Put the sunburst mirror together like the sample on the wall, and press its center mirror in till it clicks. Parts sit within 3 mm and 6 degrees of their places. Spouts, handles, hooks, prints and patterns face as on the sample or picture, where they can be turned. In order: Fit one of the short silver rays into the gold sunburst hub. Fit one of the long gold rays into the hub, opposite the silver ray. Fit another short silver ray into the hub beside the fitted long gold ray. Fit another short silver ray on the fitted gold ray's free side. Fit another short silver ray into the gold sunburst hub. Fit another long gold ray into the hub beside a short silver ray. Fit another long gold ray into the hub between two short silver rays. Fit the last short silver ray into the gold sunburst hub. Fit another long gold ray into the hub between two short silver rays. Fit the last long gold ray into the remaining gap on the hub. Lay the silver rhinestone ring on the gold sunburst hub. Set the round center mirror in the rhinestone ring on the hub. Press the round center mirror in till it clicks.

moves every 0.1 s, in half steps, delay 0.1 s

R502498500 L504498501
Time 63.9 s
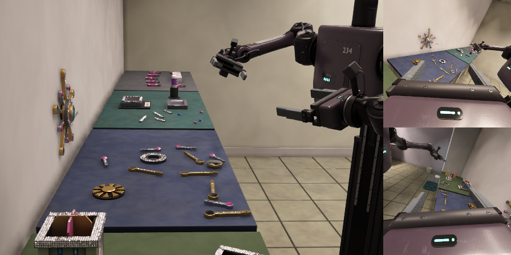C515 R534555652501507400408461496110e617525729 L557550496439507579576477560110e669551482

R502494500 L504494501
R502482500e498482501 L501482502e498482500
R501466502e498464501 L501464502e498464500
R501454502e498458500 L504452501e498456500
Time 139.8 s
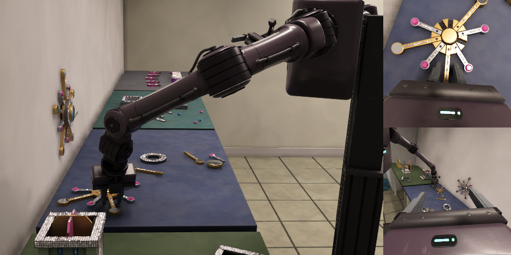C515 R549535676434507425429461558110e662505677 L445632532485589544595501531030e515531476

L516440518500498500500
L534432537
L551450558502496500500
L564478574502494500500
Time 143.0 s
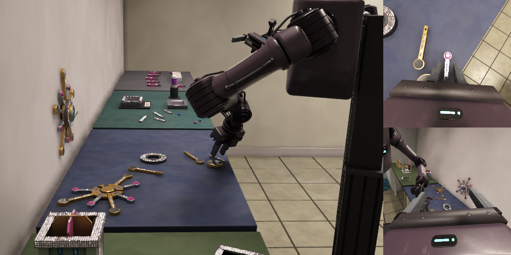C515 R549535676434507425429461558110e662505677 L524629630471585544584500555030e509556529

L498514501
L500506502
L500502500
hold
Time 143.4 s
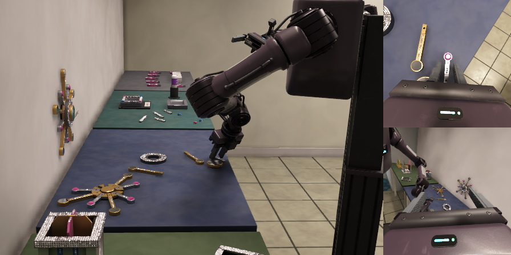C515 R549535676434507425429461558110e662505677 L523632631471585543584500555023e509556530

hold
hold
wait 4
L501500494
hold
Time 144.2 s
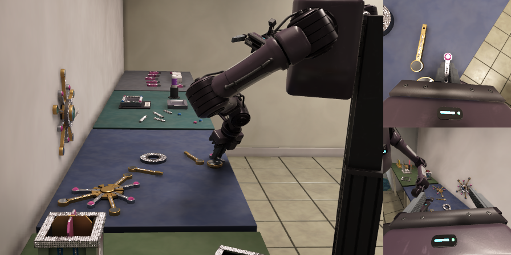C515 R549535676434507425429461558110e662505677 L523632631471585543584500555010e509556530

hold
hold
L500480498
L499460496
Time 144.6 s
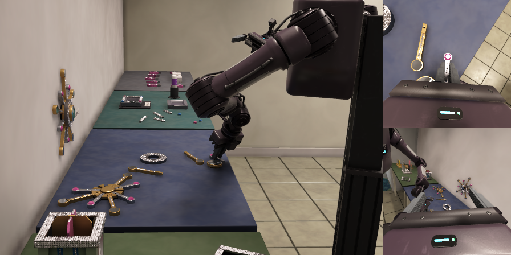C515 R549535676434507425429461558110e662505677 L523632630471585543584500555010e509556530

L482442483500502500500
L460434469500504500500
L438452453500506500500
L420478441500506500500
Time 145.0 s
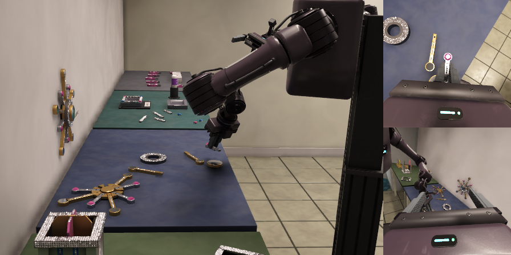C515 R549535676434507425429461558110e662505677 L517619626472585544585500553010e507553525

L413494437500506500500
L412498439500508500500
L412498439500508500500
L413498437500508500500
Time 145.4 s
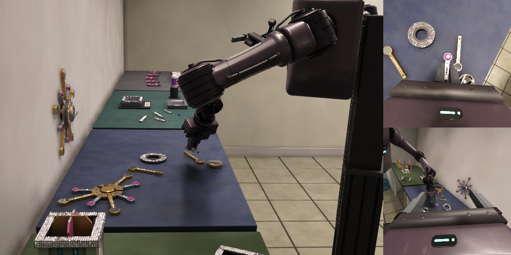C515 R549535676434507425429461558110e662505677 L498618612475586545588500548010e504544508

L413498437502506500500
L413500437502506500500
L413500435500508500500
L415498437500508500500
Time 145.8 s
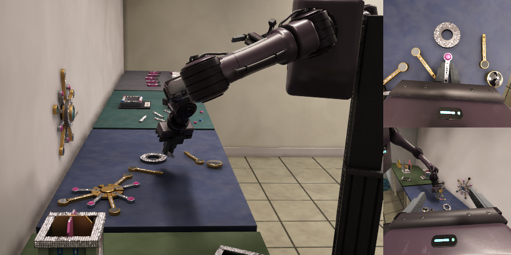C515 R549535676434507425429461558110e662505677 L478618599478585547590500543010e506538495

L415498437500506502500
L413498437500506502500
L413498437500508500500
L413498437500508500500
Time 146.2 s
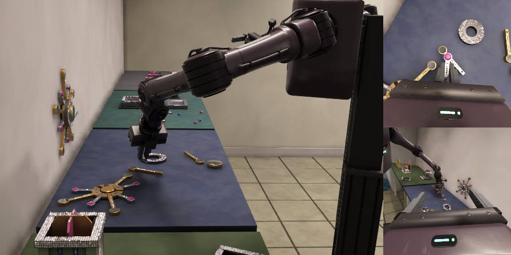C515 R549535676434507425429461558110e662505677 L458618585480585548593500538010e507534489

L413500437500506500500
L417506438500506500500
L427524446500506502500
L445542457500504502500
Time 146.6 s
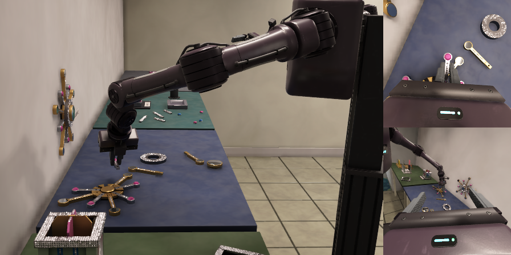C515 R549535676434507425429461558110e662505677 L439619571483585549595500533010e505532491

L471546476500502500500
L492536490
L503520497
hold
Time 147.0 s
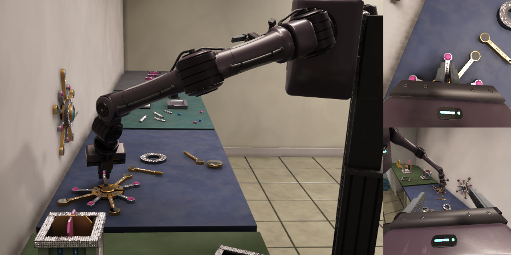C515 R549535676434507425429461558110e662505677 L433628567484585550595500531010e503535498

hold
hold
L500504498
L500510500
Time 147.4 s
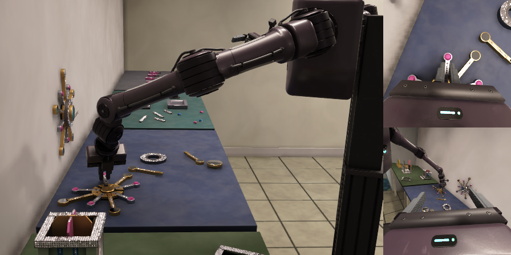C515 R549535676434507425429461558110e662505677 L433629567484585550595500531010e503536498

L502516499
L503516497
L500510498
hold
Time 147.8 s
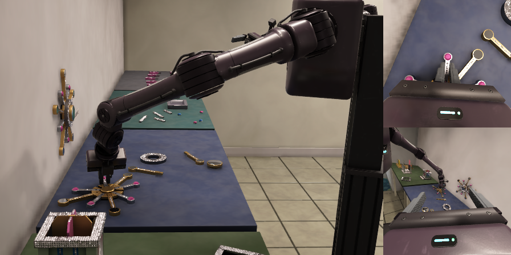C515 R549535676434507425429461558110e662505677 L433632567484585550595500531010e503537500

hold
L502500499
hold
L502500499500500500520
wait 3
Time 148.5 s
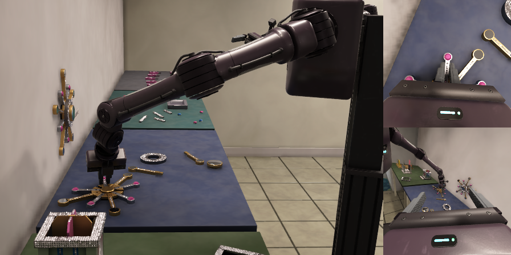C515 R549535676434507425429461558110e662505677 L433632567484585549595500531010e503537500

hold
hold
hold
hold
L500482498
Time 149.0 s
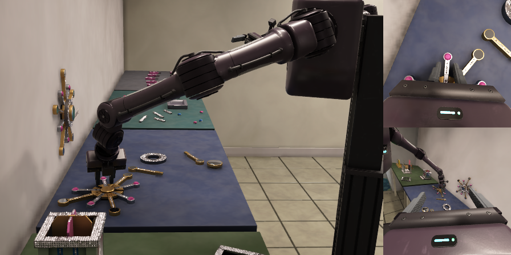C515 R549535676434507425429461558110e662505677 L433632567484585549595500531030e503537500

L504464501
L516444510
L533436523500498500500
L553450544500496500500e504478476
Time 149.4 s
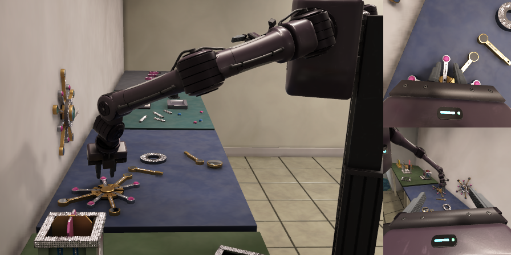C515 R549535676434507425429461558110e662505677 L434625568484585549595500531030e504534496

L570476559500494500500
L576492567500494500500
L576498567500494498500
L576500567500494498500
